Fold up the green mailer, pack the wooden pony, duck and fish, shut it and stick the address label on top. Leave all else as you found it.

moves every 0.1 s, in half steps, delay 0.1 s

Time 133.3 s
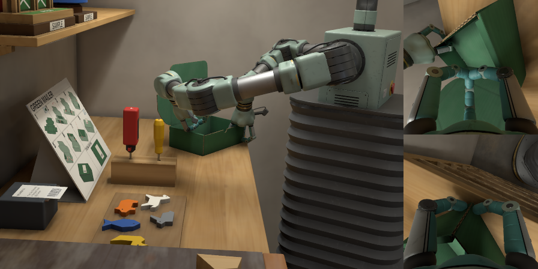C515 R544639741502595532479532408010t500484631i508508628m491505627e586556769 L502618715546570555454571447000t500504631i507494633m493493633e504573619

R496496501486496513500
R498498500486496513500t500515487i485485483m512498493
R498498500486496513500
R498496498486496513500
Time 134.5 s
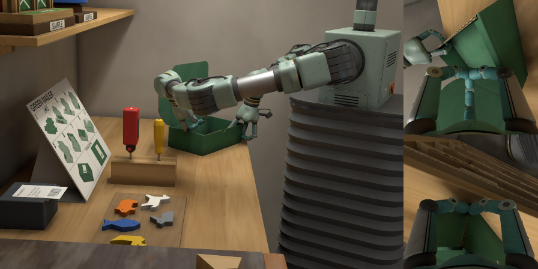C515 R544639741481598509480505402007t500487628i506501625m486507631e605562780 L501618715545570555454571447000t500505631i507494633m494494633e504573619

hold
Rt500511491m519499486
hold
hold
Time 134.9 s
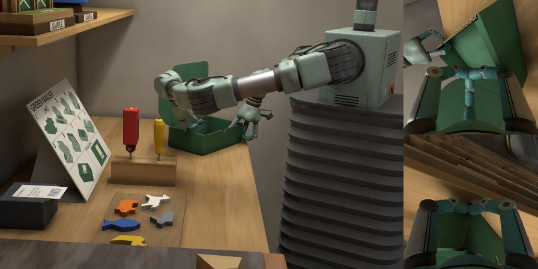C515 R544639741477597505481501402007t500488628i507501625m486507632e609563782 L501618715545570554454571447000t500505631i507494633m494494633e504573619

Rt500509492i492493494m518500487 L506512499i496502497
Rt500506495i496495498m514503491 L504498499
R497498494t500504496i498497500m512505493 L502484502
R497498494t500503497i500498501m510505494 L503472506505502495500i496502498
R501500494t500501498i501499502m508504495 L515464524
Rt500504500i491498497m509499496 L531464545
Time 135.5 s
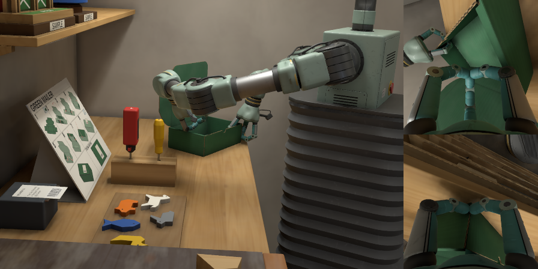C515 R543639741476597505482500402007t500489627i508501626m488510631e609563782 L501617716547569555455572447000t500507631i507495632m494495633e504572619

R506500497t500503501m508498497 L549472574t500499500
Rt500502502i492499498 L561482596
L570490609
Ri494498497 L573494612
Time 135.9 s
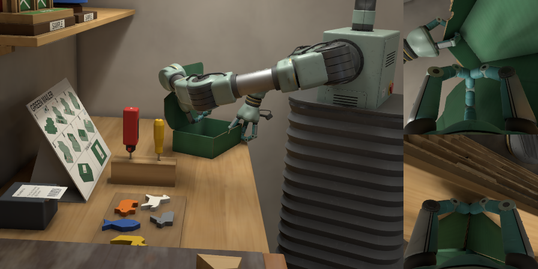C515 R543639740476597505482500402006t500490628i507502627m487510632e609563782 L508612726548568555455573449000t500507632i507495633m494495633e505571628

Ri495499497m508498495 L575498612i497501498
L576500608t500499499
Rm508498496 L575502602
Ri495498497 L571504594t500498499
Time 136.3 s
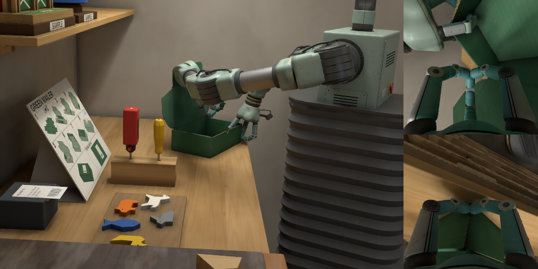C515 R543639741476597504482500402006t500490629i507502628m487510632e609563782 L520612746548568555455573448000t500507631i507495633m494495633e512570645

L564506579t500498500
L555508565
Ri494498496 L541508543
Rm507498496 L527510525
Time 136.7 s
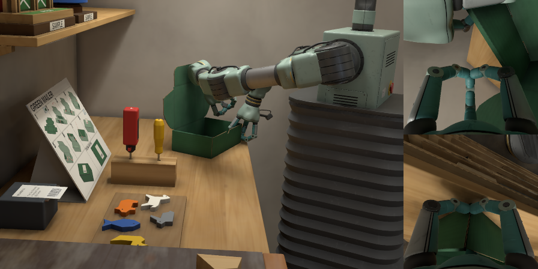C515 R543639741476597504482500402006t500490629i507502628m487510632e609563782 L531613761548568555455573448000t500507632i507495633m494495633e521569660

L514506509t500499499
hold
Ri495498496m507498497 L504498497
hold
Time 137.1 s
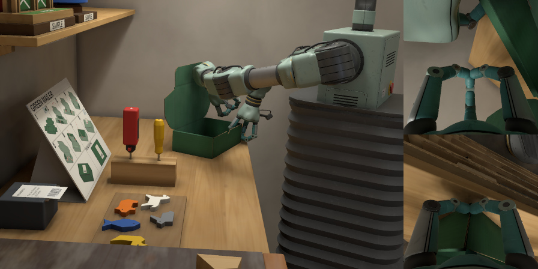C515 R543639741476597504482500402006t500490629i507502627m487510632e609563782 L534615765548568555455573448000t500507632i507495633m494495633e525570664

hold
Ri494498495
hold
L503494493
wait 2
Ri494497495m506498497
hold
